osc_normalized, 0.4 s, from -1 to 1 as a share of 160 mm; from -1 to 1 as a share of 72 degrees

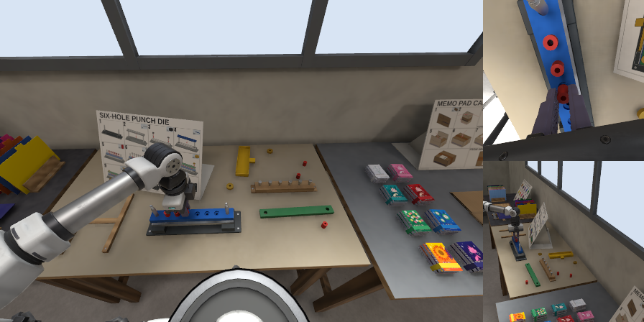R 557 166 94, 0 -1 -100, 100 0 0, 14. Base. Camera 251 -2 612, 71 -2 -71, -3 -100 0

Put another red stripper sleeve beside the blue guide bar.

[0.001, -0.004, -0.018, 0.000, 0.000, 0.000, 1.00, 0.000, 0.000, 0.000]
